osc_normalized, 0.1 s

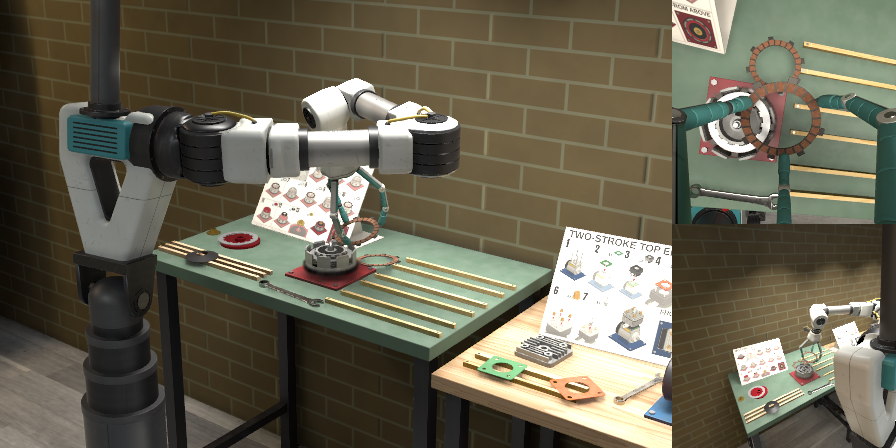R 501 -266 122, 32 -10 -94, -49 -87 -7, 88, tips 0 -49 199, 44 26 200, -45 26 200. Camera -1305 -1213 827, 83 46 -32, 48 -88 -1

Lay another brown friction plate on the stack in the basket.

[-0.005, 0.078, -0.031, 0.034, 0.119, 0.031, 0.16, 0.000, 0.000, 0.000, 0.000, 0.000, 0.000, 0.000, 0.000, 0.000]
